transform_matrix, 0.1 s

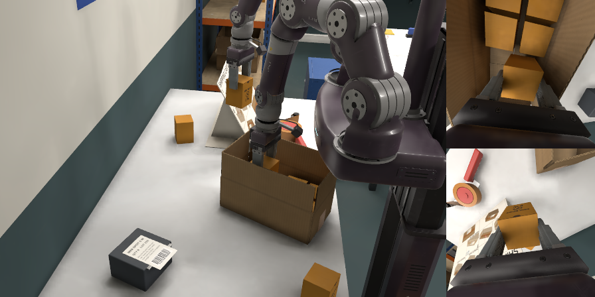R 385 -376 1060, 0 0 -100, 44 90 0, 65. L 274 -84 924, -1 1 -100, 44 90 1, 65. Base. Camera 250 1031 1630, 11 -85 -51, -99 -14 3
right matrix: -0.897 0.442 -0.003 0.385 0.442 0.897 -0.003 -0.376 0.001 -0.004 -1.000 1.060; gripper: 0.065
left matrix: -0.900 0.437 -0.007 0.274 0.436 0.900 0.012 -0.084 0.012 0.007 -1.000 0.924; gripper: 0.065
base: 0.000 0.000 0.000

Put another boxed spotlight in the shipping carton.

right matrix: -0.897 0.442 -0.002 0.385 0.442 0.897 -0.003 -0.376 0.001 -0.003 -1.000 1.061; gripper: 0.057
left matrix: -0.900 0.436 -0.002 0.266 0.436 0.900 0.006 -0.080 0.005 0.005 -1.000 0.888; gripper: 0.057
